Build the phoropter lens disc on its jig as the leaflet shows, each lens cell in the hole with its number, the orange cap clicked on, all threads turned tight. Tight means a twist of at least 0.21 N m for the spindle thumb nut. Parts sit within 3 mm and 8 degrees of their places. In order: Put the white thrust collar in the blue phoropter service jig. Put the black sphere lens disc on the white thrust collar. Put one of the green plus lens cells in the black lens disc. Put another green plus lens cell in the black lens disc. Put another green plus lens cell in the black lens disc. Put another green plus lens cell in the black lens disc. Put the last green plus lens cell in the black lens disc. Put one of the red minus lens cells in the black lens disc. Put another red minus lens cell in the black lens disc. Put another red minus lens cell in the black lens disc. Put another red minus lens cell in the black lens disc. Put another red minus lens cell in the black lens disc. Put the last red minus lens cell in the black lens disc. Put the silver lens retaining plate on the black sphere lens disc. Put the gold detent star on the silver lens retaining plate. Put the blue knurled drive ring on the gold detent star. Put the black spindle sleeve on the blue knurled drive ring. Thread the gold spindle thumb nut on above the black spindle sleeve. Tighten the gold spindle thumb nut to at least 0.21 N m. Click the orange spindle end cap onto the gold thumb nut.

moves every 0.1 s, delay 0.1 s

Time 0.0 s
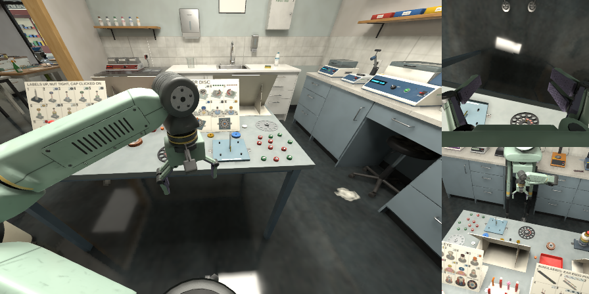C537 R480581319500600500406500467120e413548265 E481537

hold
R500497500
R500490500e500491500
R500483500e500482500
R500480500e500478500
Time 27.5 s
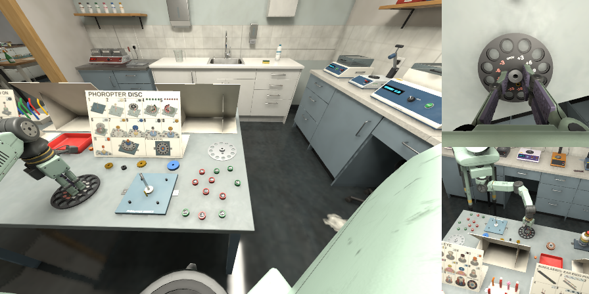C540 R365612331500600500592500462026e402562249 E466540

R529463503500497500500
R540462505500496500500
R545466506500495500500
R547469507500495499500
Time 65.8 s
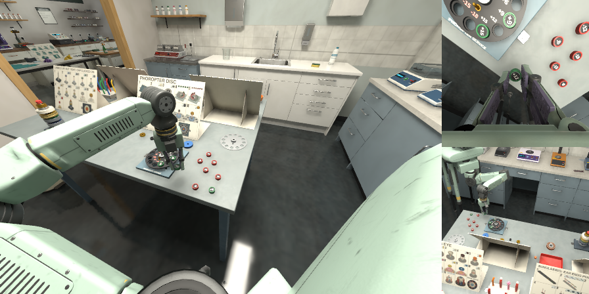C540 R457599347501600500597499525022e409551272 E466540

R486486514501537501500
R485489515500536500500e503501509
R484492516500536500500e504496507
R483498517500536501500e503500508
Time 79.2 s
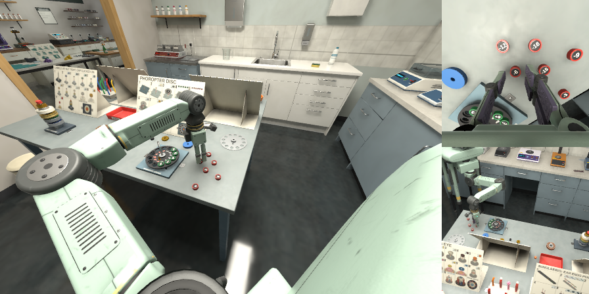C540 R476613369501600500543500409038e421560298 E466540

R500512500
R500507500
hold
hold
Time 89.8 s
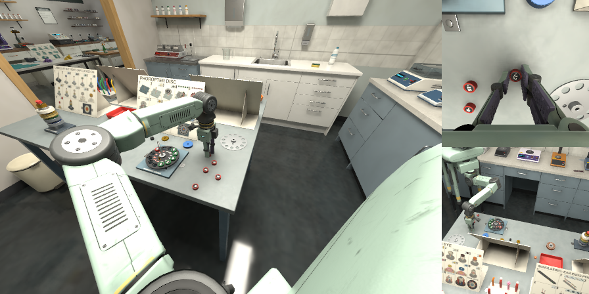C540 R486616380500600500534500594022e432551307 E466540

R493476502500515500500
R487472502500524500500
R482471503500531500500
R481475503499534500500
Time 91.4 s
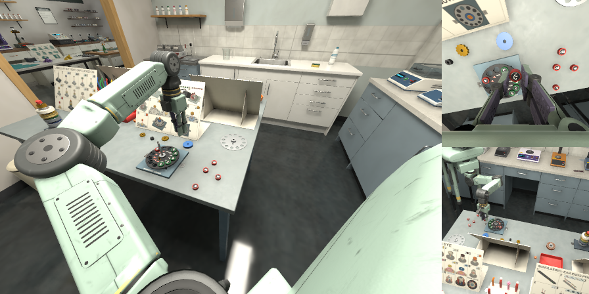C540 R454584382500600500575500434022e426549300 E466540

R477493495500539500500
R476494495500539500500e494496490
R476496494500539500500e494495490
R477497494500539500500
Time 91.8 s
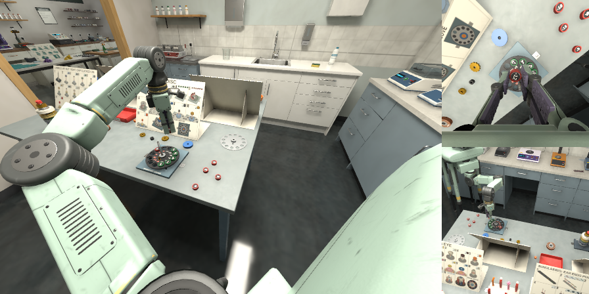C540 R444581380500600500526500403022e424548296 E466540

R476499493500538501500
R476501492500538501500
R476503491500538500500e492498487
R475505490500538500500e491497485
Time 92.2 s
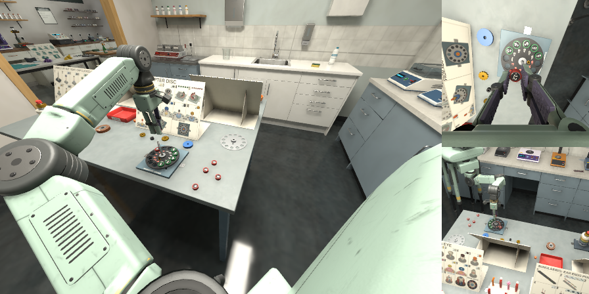C540 R433581376500600500469500405022e420549291 E466540

R476509489500537500500e489504486
R478515489500537500500e488510487
R483521490500536500500e489508486
R486526491500535500500e490505485
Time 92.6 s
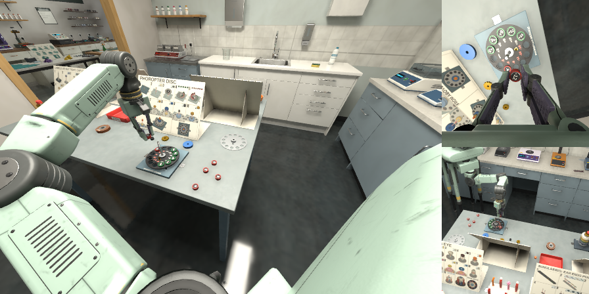C540 R424585372500600500424500435022e415552285 E466540

R491529493500532500500
R495530496500528500500
R498523498500519500500
R500515499500512500500
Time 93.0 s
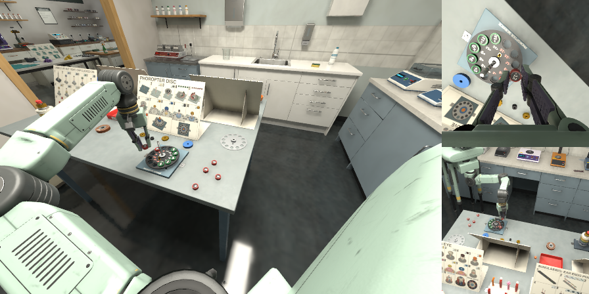C540 R420598369500600500403500475022e412557281 E466540

R500506500500505500500
hold
hold
hold
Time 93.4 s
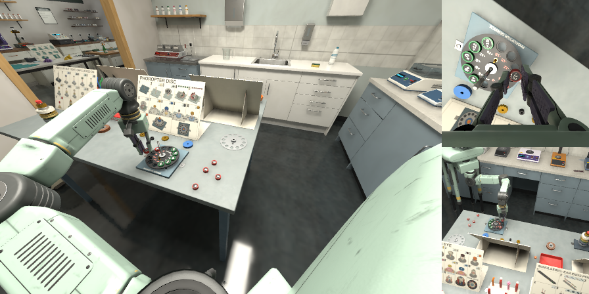C540 R420600369500600500402500481022e411558281 E466540

hold
R500500500500501500500
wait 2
R501507499
R502515499
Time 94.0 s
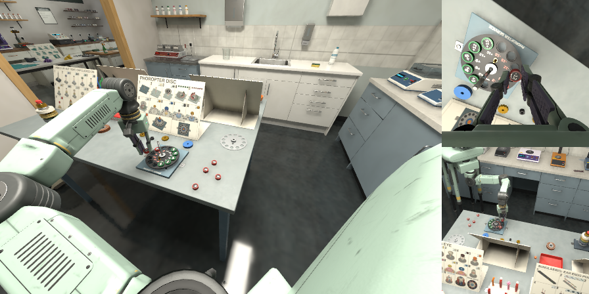C540 R420601369500600500402500482022e411558281 E466540

R501519499
R500518500
R500515500
R500510500
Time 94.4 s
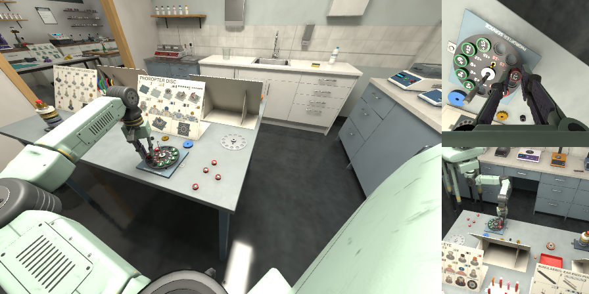C540 R421608369500600500402500482022e410562280 E466540

R500504500
hold
hold
R500502500500500500510
R500502500500500500508
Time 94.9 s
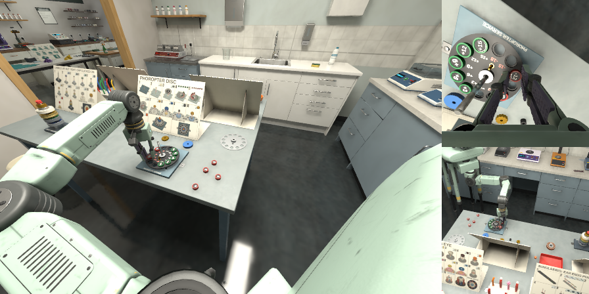C540 R421610369500600500402500482022e410563280 E466540

hold
hold
R500496500500500500506
R500488500
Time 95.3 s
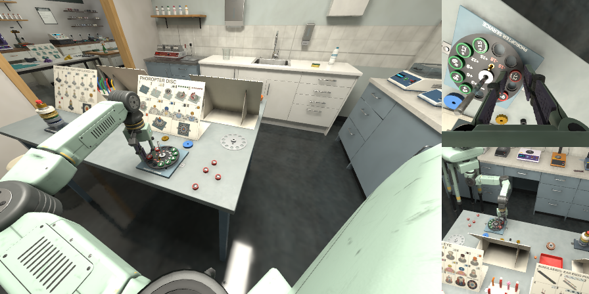C540 R421610369500600500402500482031e410562280 E466540

R501479497
R503472490
R510473479
R520477467500502500500
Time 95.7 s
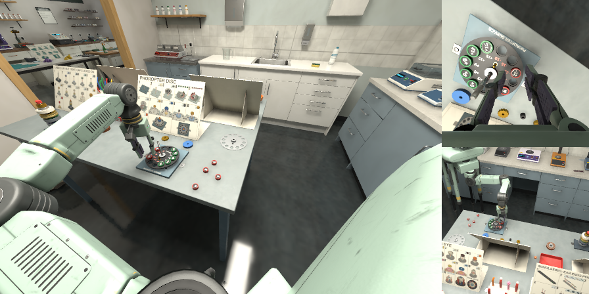C540 R422600366500600500402500482038e409557277 E466540

R532484465500504500500
R543490475499505500500
R551495488499506500500
R556498497499507499500
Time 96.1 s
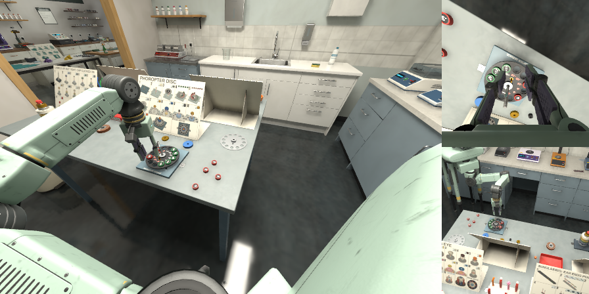C540 R437594354499600501401499488038e408554271 E466540

R557501502499507499500
R558506505499507499500
R557511505500507499500
R555515503500507499500
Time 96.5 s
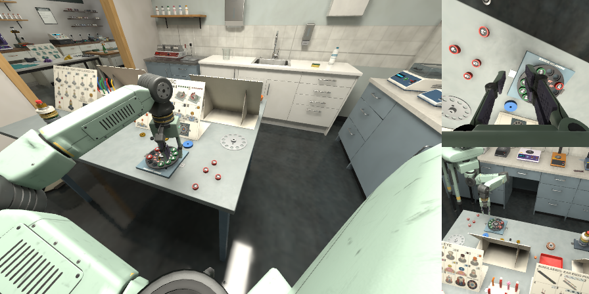C540 R461595355500600500400500498038e413553283 E466540

R550520502500506500500
R543526501500505500500
R532527500500504499500
R517522499
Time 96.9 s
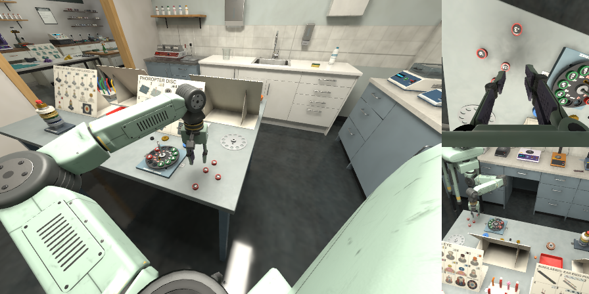C540 R482605355499600500400499507038e419556293 E466540

R507514499500501499500
hold
hold
R500500500
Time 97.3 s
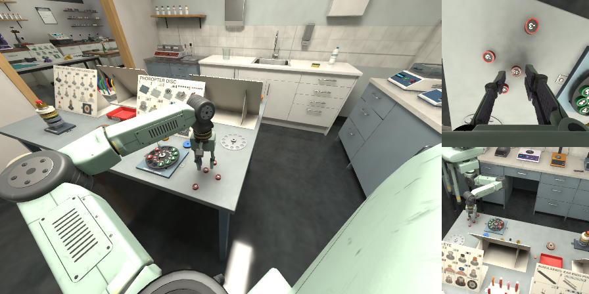C540 R485610355500600500400500508038e419557294 E466540

hold
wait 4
R499506501
R498512501
R499513501
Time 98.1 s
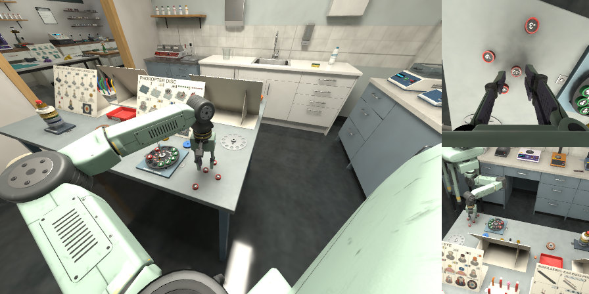C540 R484612355500600500400500508038e418559294 E466540

R500511500
R500507500
hold
hold
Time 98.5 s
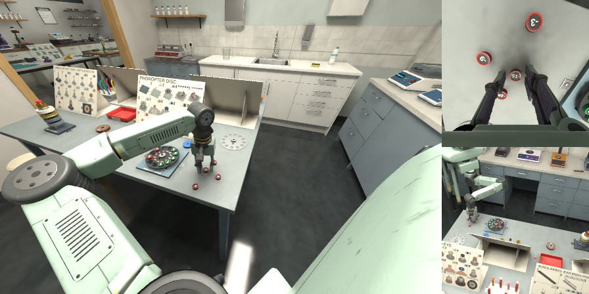C540 R484616356500600500400500508038e418560294 E466540

R500500500500500500462
hold
hold
hold
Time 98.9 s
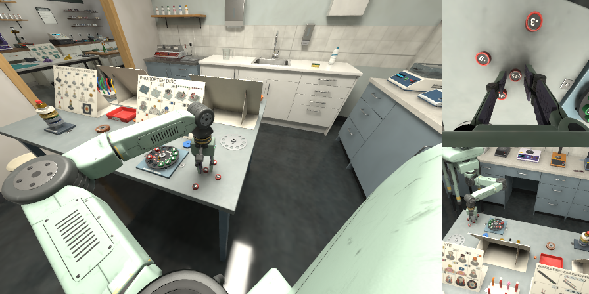C540 R484616356500600500400500508027e418560294 E466540

hold
hold
hold
hold
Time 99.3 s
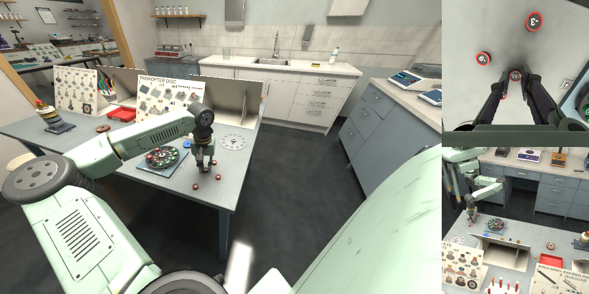C540 R484616356500600500400500508022e418560294 E466540

R500493500500499500500
R498484500500498500500
R489474502500495500500
R479468503500492500500
